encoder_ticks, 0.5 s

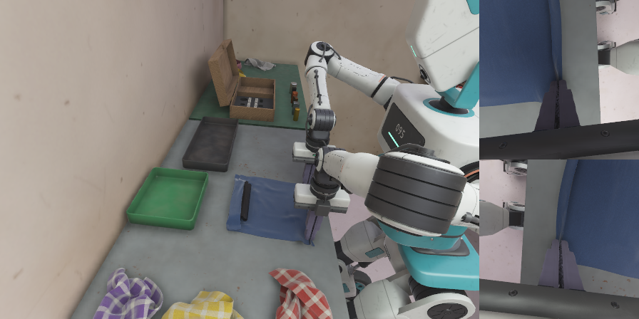R joints 108 30 -113 128 95 -70 3, 317 -96 13, 0 0 -100, 100 1 0, 3. L joints 118 27 -123 128 -80 60 1, 321 106 13, 0 0 -100, -100 -1 0, 3. Torso joints 270. Base. Camera 484 626 624, 7 -81 -58, -99 -12 4
3281,2387,762,3499,3130,1256,2082,3,3392,2360,645,3501,1136,2734,2059,3,270,0,0,2048

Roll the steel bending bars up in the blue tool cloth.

3285,2390,768,3489,3140,1250,2068,5,3395,2362,651,3492,1147,2742,2047,5,269,0,0,2048
